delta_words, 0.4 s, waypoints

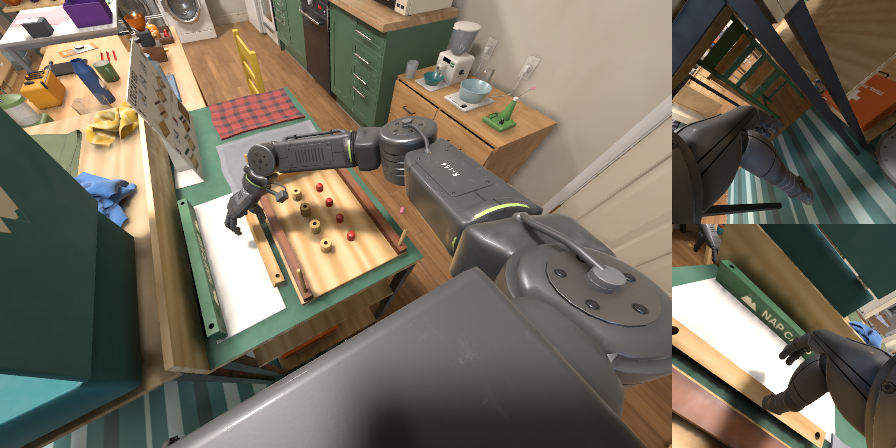R -227 527 355, -1 100 -1, -88 -1 -48, 53, tips 13 6 105, 20 72 106, 5 72 105, -8 34 55, -18 33 50. L -324 716 -142, 0 100 0, 47 0 -88, 81, tips 13 10 103, 18 -89 104, 3 -90 105, -11 -90 102, -24 -88 86. Base. Camera 1431, 0 83 56, 100 0 0

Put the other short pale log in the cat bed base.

R left 3 down 59 near 1 tipright 1t500501500i500500500m500501500r500500499l500500500 L tipaway 0 B500500500
